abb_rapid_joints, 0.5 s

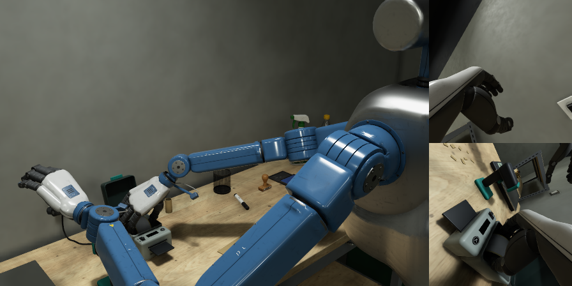R joints 67 -12 -80 36 81 -37 -62, 884 305 82, 44 2 -90, -4 100 1, 59, tips 21 26 176, 30 106 178, 6 107 177, -18 108 173, -39 105 155. L joints 10 54 -9 96 -47 -26 99, 859 636 330, 86 24 -44, -43 -12 -90, 79, tips 22 -16 177, 30 -116 178, 6 -117 178, -18 -118 173, -39 -121 155. Torso joints 575. Camera -402 1019 945, 72 -60 -35, -64 -76 -1
T_ROB_R: MoveAbsJ [67.1,-12.1,-80.3,35.7,81.4,-37.1,-61.9], vmax, fine, tool0;
T_ROB_R: g_MoveTo 59.3;
T_ROB_R: Set_thumb [20.7,26.0,176.4];
T_ROB_R: Set_index [30.3,106.1,177.7];
T_ROB_R: Set_middle [5.6,107.0,177.2];
T_ROB_R: Set_ring [-18.2,107.8,172.6];
T_ROB_R: Set_little [-39.3,105.4,154.8];
T_ROB_L: MoveAbsJ [10.2,54.3,-9.4,96.3,-47.2,-26.4,98.5], vmax, fine, tool0;
T_ROB_L: g_MoveTo 79.1;
T_ROB_L: Set_thumb [21.7,-16.0,176.8];
T_ROB_L: Set_index [29.7,-116.3,178.3];
T_ROB_L: Set_middle [5.9,-116.7,177.9];
T_ROB_L: Set_ring [-17.7,-117.7,172.6];
T_ROB_L: Set_little [-39.3,-120.5,155.0];
Set_torso [575.2];

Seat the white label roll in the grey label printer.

T_ROB_R: MoveAbsJ [68.3,-10.9,-80.4,38.6,80.2,-38.6,-58.9], vmax, fine, tool0;
T_ROB_R: g_MoveTo 89.8;
T_ROB_R: Set_thumb [20.8,5.5,175.2];
T_ROB_R: Set_index [30.1,117.1,177.5];
T_ROB_R: Set_middle [5.5,116.2,179.1];
T_ROB_R: Set_ring [-18.1,107.4,172.5];
T_ROB_R: Set_little [-39.3,105.6,154.8];
T_ROB_L: MoveAbsJ [10.2,54.3,-9.5,96.5,-47.1,-26.6,98.4], vmax, fine, tool0;
T_ROB_L: Set_thumb [22.0,-16.7,176.7];
T_ROB_L: Set_middle [5.9,-116.6,177.9];
T_ROB_L: Set_ring [-17.7,-117.6,172.6];
T_ROB_L: Set_little [-39.1,-121.0,155.1];
